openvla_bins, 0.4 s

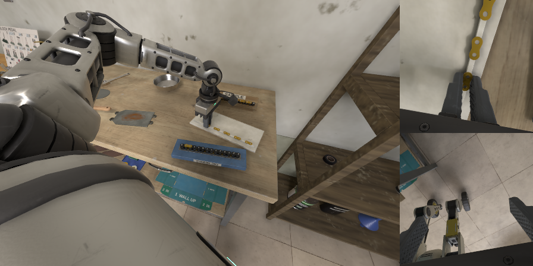R 426 125 147, 0 67 74, 78 46 -42, 110. L 31 -40 581, -1 67 74, -53 63 -57, 11. Base. Head 39 48. Camera 429, 0 -67 -74

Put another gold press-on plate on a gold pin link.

128 128 128 128 128 128 255 126 121 109 128 122 121 1 128 128 128 128 128
